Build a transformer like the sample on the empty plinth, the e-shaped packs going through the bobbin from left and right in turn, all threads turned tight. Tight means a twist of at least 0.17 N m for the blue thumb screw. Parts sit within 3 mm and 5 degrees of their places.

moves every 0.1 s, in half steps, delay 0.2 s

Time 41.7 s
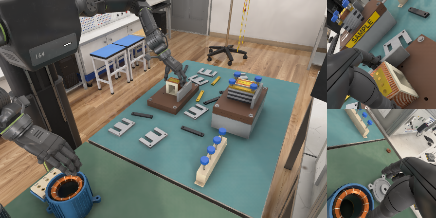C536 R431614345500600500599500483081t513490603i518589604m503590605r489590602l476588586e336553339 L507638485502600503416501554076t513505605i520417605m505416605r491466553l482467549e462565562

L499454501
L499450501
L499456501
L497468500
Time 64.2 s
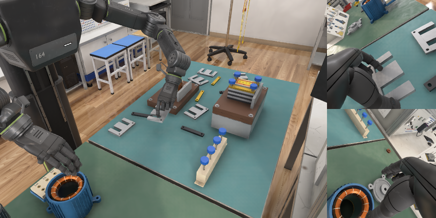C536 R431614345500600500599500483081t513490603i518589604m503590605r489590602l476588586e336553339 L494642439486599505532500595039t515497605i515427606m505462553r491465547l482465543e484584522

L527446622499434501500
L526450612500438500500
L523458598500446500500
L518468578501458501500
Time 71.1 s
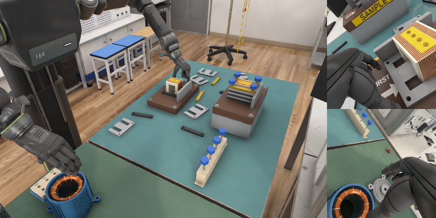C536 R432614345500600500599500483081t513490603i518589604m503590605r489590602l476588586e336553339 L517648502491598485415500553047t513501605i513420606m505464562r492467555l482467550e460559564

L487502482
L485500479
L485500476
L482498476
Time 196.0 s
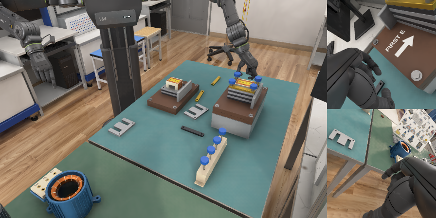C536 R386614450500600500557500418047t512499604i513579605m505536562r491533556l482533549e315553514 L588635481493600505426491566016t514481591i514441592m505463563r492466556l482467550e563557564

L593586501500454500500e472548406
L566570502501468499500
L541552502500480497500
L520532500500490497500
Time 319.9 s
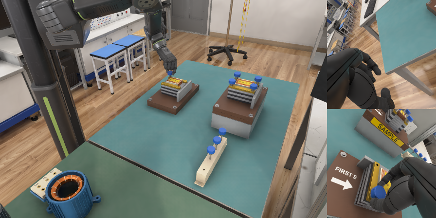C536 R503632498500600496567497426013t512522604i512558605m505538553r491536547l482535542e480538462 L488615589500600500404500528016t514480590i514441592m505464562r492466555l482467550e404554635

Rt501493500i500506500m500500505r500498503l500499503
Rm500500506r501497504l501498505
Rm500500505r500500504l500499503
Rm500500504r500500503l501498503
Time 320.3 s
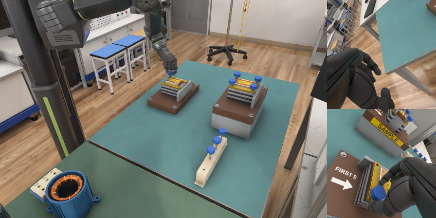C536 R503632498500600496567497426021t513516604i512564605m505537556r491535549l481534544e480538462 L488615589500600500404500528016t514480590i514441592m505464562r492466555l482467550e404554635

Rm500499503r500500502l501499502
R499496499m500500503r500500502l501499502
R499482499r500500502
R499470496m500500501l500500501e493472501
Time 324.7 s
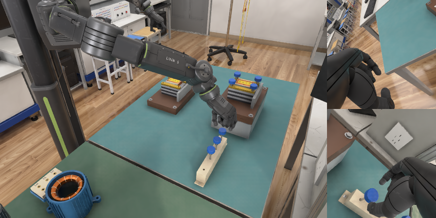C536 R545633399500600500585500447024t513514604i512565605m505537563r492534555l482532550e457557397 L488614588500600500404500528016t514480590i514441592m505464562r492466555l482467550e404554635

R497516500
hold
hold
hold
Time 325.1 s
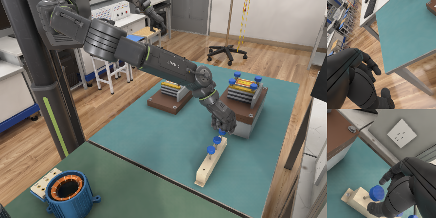C536 R545638399500600500585500447024t513514604i512565605m505537563r492534555l482532550e459558399 L488614588500600500404500528016t514480590i514441592m505464562r492466555l482467550e404554635

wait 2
Rt500502500i500497500
Rt500505500i500495500
Ri500495500
Rt500504500i500495500
Rt500503500i500495500
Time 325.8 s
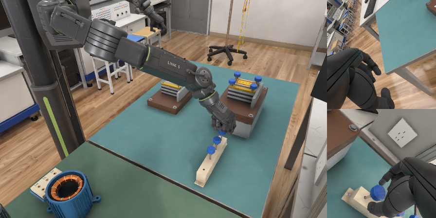C536 R545638399500600500585500447021t513516604i513562605m505536562r492534555l482532550e459558399 L488614588500600500404500528016t514480590i514441592m505464562r492466555l482467550e404554635

Rt500503500i500495500
Rt500503500i500495500
Rt500504500i500497500
Rt500505499i501494498m500500499
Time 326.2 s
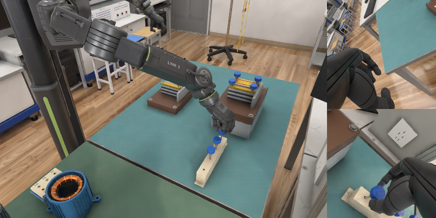C536 R545638399500600500585500447014t513520604i513556605m505536562r492534555l482532550e459558399 L488614588500600500404500528016t514480590i514441592m505464562r492466555l482467550e404554635

Rt501510497i502489496m500500497r500500498l500501499
Rt501515496i502484495l501500498
Rt501516496m500500497r500500498l501500498
R497496500t501516495i502485495m500500497r500500498l501500498
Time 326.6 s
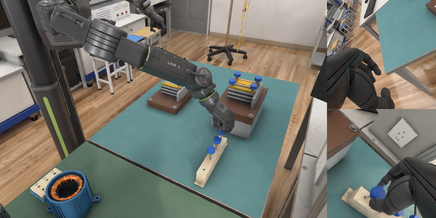C536 R545638399500600500585500447011t513521604i513554605m505537561r492534554l482533549e459558399 L488614588500600500404500528016t514480590i514441592m505464562r492466555l482467550e404554635

R497490500t501517495r500500498l500500498
R497482500i503484494m500500497r500500498l500500498
R497468500r500500498l500500498
R499454501t502517495i503483494m500500497r500500498
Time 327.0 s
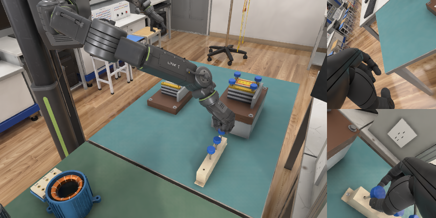C536 R545638398500600500585500447010t513522604i513554605m506537557r492534551l483533546e458558399 L488614588500600500404500528016t514480590i514441592m505464562r492466555l482467550e404554635

R499440501r500500498l500501498
R497432500m500500498r500501498
R499430501
R497436503501498501500
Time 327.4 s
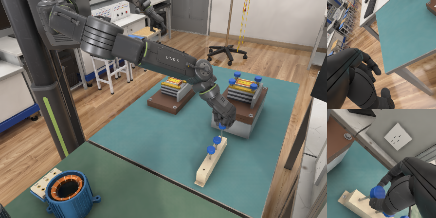C536 R545631398500600500585500447010t513522604i513554605m506537554r492534549l482533544e457556397 L488614588500600500404500528016t514480590i514441592m505464562r492466555l482467550e404554635

R493452510501496501500m500501499r499501499l500501499
R487466518500492500500
R477478537500486500500e483484489
R464484555500480500500e479488484
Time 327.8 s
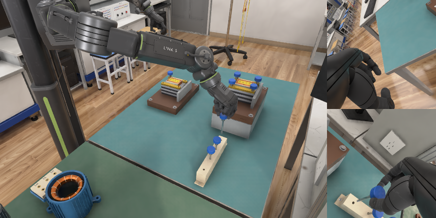C536 R544621399500600500586500448011t513522604i513554605m506537553r491535548l482534543e454552395 L488614588500600500404500528016t514480590i514441592m505464562r492466555l482467550e404554635

R449486579500472500500e472486480
R437486601501466501500
R429484616501460501500
R423484624501456501500
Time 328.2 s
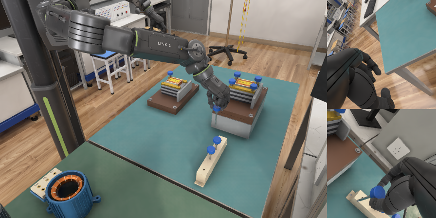C536 R539619408500600499591500458011t513522604i513553605m506538553r491536547l482535543e451550392 L488614588500600500404500528016t514480590i514441592m505464562r492466555l482467550e404554635

R421484628501454501500
R420482630501454501500e487492493
R419484631501454501500e499488501
R419484631501454501500 Le503500500
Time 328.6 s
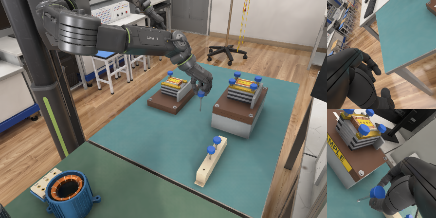C536 R528616428500600500598500480011t513522604i513553605m506538553r491536547l482535543e446550389 L488614588500600500404500528016t514480590i514441592m505464562r492466555l482467550e404554635

R419484631501454501500e514490509
R420484632501454501500e525492517
R419484631501454501500e532492524
R420486630501454501500e538488527
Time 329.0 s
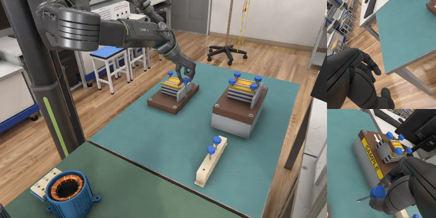C536 R515614448500600499600500505011t513522604i513553605m506538553r491536547l482535543e446548390 L488614588500600500404500528016t514480590i514441592m505464562r492466555l482467550e404554635

R424484625501454501500e545484537
R427486617501458501500e548484540
R437492599501464501500e545488540
R450498577501472501500e539494537
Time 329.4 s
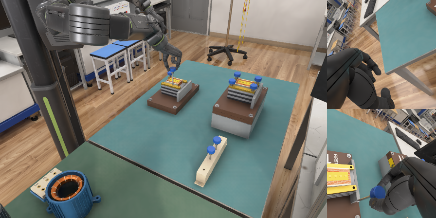C536 R504611468500600499596500529011t513522604i513553605m506538553r491536547l482535543e452546394 L488614588500600500404500528016t514480590i514441592m505464562r492466555l482467550e404554635

R467506552501482501500e530502527
R480510531503488500500e518504519
R489510514
hold
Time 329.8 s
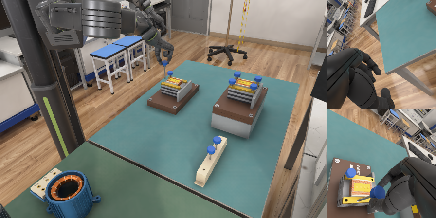C536 R497611480500600499591500543011t513522604i513553605m506538553r491536547l482535543e458545399 L488615589500600500404500528016t514480590i514441592m505464562r492466555l482467550e404554635

hold
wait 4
R497500497
R499500496
hold
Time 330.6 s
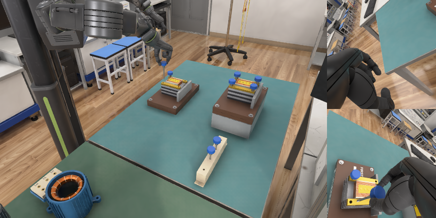C536 R496612482500600500590500544011t513522604i513553605m506538553r491536547l482535543e459545400 L488615589500600500404500528016t514480590i514441592m505464562r492466555l482467550e404554635

hold
hold
R494502503497500500500
R490506510494502500500
R489510514493502499500
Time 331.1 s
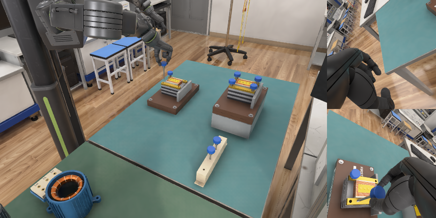C536 R496613481500600501590500544011t513522604i513553605m506538553r491536547l482535543e459545400 L488615589500600500404500528016t514480590i514441592m505464562r492466555l482467550e404554635

R489514517492502497500
R491516511493500499500
R493516507
R496512501
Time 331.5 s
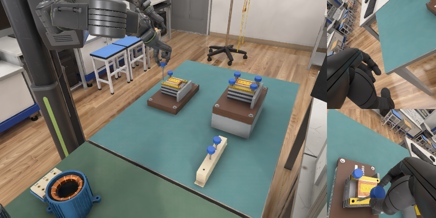C536 R495614483500600497590501544011t513522604i513553605m506538553r491536547l482535543e462545403 L488615589500600500404500528016t514480590i514441592m505464562r492466555l482467550e404554635

hold
hold
Rt502518495i502484495
hold
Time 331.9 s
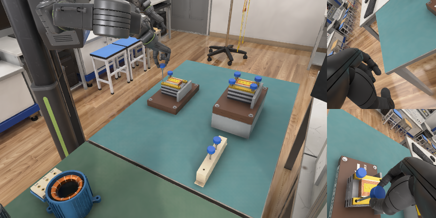C536 R494616484501600495590502544011t513522604i513553605m506538553r491536547l482535543e464546405 L488615589500600500404500528016t514480590i514441592m505464562r492466555l482467550e404554635

hold
R499500499
R499504499
R499508499
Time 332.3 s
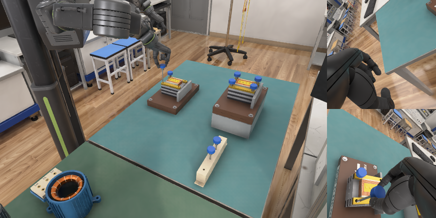C536 R494616484501600495590502544010t513523604i513554605m506538553r491536547l482535543e464546405 L488615589500600500404500528016t514480590i514441592m505464562r492466555l482467550e404554635

R500512500
R500512500
R499512499
R499512499
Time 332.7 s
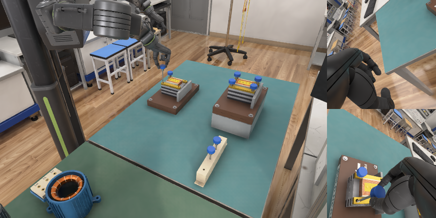C536 R494618484500600495590502544010t513523604i512555606m506538553r491536547l482535543e464547405 L488615589500600500404500528016t514480590i514441592m505464562r492466555l482467550e404554635

R497514497
R499514499
R499514499
R499514499
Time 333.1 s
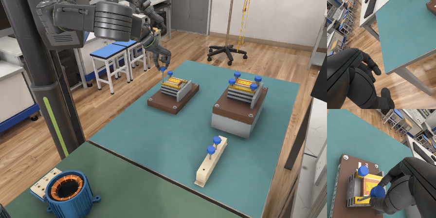C536 R494620484500600495590502544010t513523604i512555606m506538553r491536547l482535543e464548405 L488615589500600500404500528016t514480590i514441592m505464562r492466555l482467550e404554635

R497514500
R496514499
R499514499
R499514499
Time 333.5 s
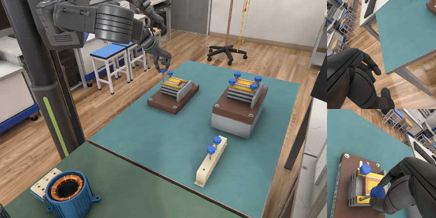C536 R494622484500600495590502544010t513523604i512555606m506538553r491536547l482535543e465550405 L488615589500600500404500528016t514480590i514441592m505464562r492466555l482467550e404554635

R499514499
R497514500t501516495i503482494
R499514499
R499514499
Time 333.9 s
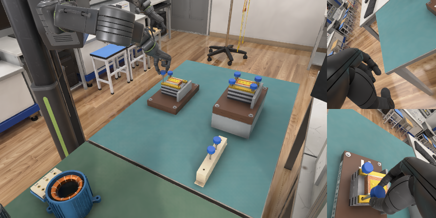C536 R494625484500600495590502544010t513523604i512555606m506538553r491536547l482535543e465551406 L488615589500600500404500528016t514480590i514441592m505464562r492466555l482467550e404554635

R497514497e503506503
R497514497e504504507
R497514497
R499514499
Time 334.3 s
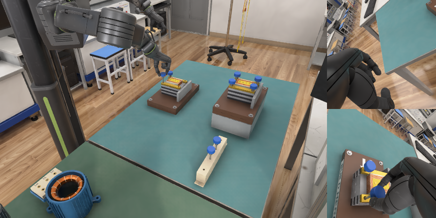C536 R494627484500600495590502544010t513523604i513554606m506538553r491536547l482535543e465553406 L488615589500600500404500528016t514480590i514441592m505464562r492466555l482467550e404554635

R499514499
R499514499
R497514500
R497514500
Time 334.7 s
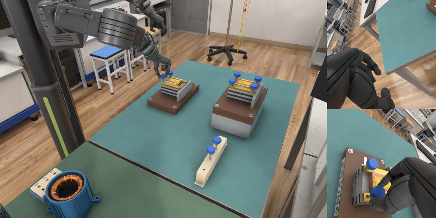C536 R494629484500600495590502544010t513523604i513554606m506538553r491536547l482535543e466554407 L488615589500600500404500528016t514480590i514441592m505464562r492466555l482467550e404554635

R497512500
R499510499
hold
hold
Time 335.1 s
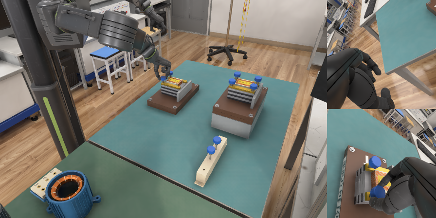C536 R494632484500600495590502544010t513523604i513554606m506538553r491536547l482535543e466555407 L488615589500600500404500528016t514480590i514441592m505464562r492466555l482467550e404554635

hold
R499500499500516500500
R499500499500532500500
R499500499500544500500
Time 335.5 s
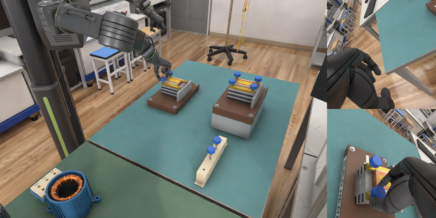C536 R494632484501600495590502544011t513523604i513554605m506538553r491536547l482535543e466556407 L488615589500600500404500528016t514480590i514441592m505464562r492466555l482467550e404554635

R499500499500550500500e521514530
R499500499500550500500
R499500499500548500500e525502540
R499498499500536500500e521494533
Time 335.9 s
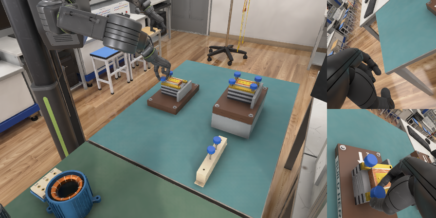C536 R494632484499600495597502522011t513523604i513554605m506538553r491536547l482535543e468558410 L488615589500600500404500528016t514480590i514441592m505464562r492466555l482467550e404554635

R499496499e517480526
R499494499
R499492499
hold
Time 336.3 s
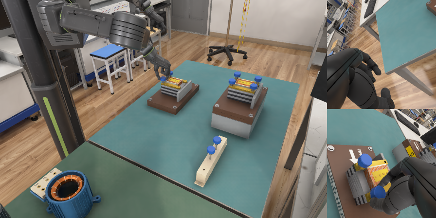C536 R494632484498600496600502504011t512523604i513554605m506538553r491536547l482535543e471558415 L488615589500600500404500528016t514480590i514441592m505464562r492466555l482467550e404554635

hold
hold
R499498499
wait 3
R499498499
hold
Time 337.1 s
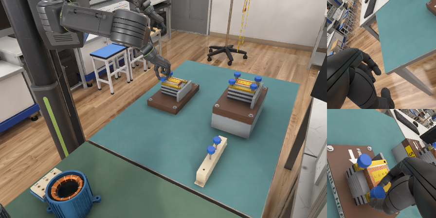C536 R495632484498600496600502503011t513522604i513554605m506538553r491536547l482535543e472556416 L488615589500600500404500528016t514480590i514441592m505464562r492466555l482467550e404554635

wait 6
Rt501514496i502486495
Rt501505499i501495499
Rt500499500i500501500
Rt500499500i500501500
Rt500499500i500502500
R499500499t500498500i500502500
Rt500495500i500506500m500500501r500500501l500500501
Rt500493500i500508500m500499505l500500502
Rt500495500r500499505l500499503
Rt500498500m500500505r500499504l501498505
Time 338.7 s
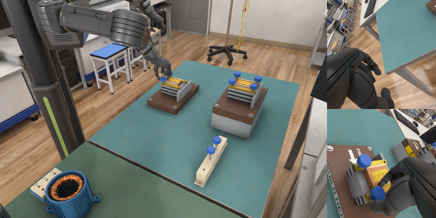C536 R495632484498600496600502503019t512517605i513560606m506538553r491536548l482535543e472556416 L488615589500600500404500528016t514480590i514441592m505464562r492466555l482467550e404554635

Rm500500505r500500502l500499503
Rr500500502l500500502
R497498497m500500503l500500501
R496486499l501500502
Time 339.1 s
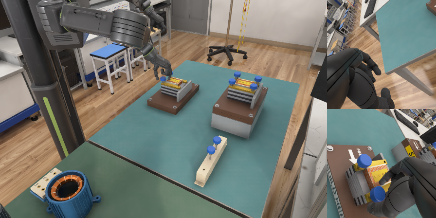C536 R495632484498600496600502503024t512514605i513565606m506537560r491535552l482533548e472556416 L488615589500600500404500528016t514480590i514441592m505464562r492466555l482467550e404554635

R497472497r500500502
R499468493
R504472484501502499500
R512482460501506499500r500499501
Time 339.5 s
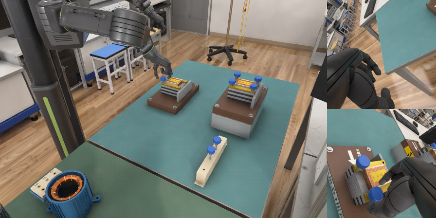C536 R494631484498600496600502503024t512514605i513565606m506537562r491535554l482533549e472555415 L488615589500600500404500528016t514480590i514441592m505464562r492466555l482467550e404554635

R522490436501510499500
R533496400500516500500e445492428
R543500370500520500500e427490412
R550500349501524499500e413488406
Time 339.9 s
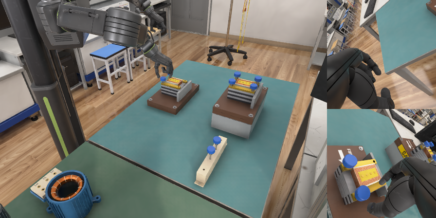C536 R497627478499600496600501500024t512514605i513565606m506537562r491534555l482533550e469554410 L488615589500600500404500528016t514480590i514441592m505464562r492466555l482467550e404554635

R553500338501526499500
R555500333501526499500
R555502331501528499500
R555502331501528499500
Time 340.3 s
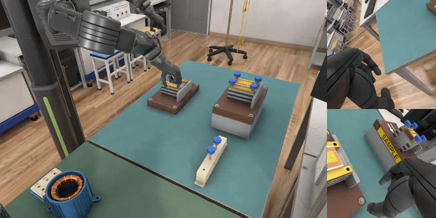C536 R505627455498600497599501487024t512514605i513565606m506537562r491534555l482533550e456552396 L488614588500600500404500528016t514480590i514441592m505464562r492466555l482467550e404553635

R555500331501528499500
R556500332500526497500
R556500332500526497500
R556500332500526497500
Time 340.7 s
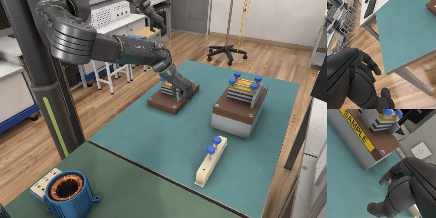C536 R514628428498600499596502473024t512514605i513565606m506537562r491534555l482533550e442554387 L488614588500600500404500528016t514480590i514441592m505464562r492466555l482467550e404553635

R555500333500528497500
R555500336500526497500
R553498343500526497500
R545502366500522497500
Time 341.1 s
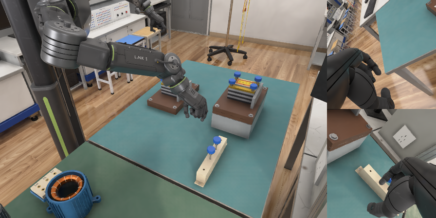C536 R523628402499600500591501460024t512514605i513565606m506537562r491534555l482533550e437555384 L488614588500600500404500528016t514480590i514441592m505464562r492466555l482467550e404553635

R536508391500518497500
R525514428497512497500
R514520458
R507516482499504499500
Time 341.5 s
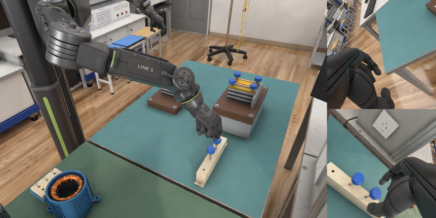C536 R530629381499600501586501449024t512514605i513565606m506537562r491534555l482533550e439556385 L488614588500600500404500528016t514480590i514441592m505464562r492466555l482467550e404553635

hold
hold
hold
hold
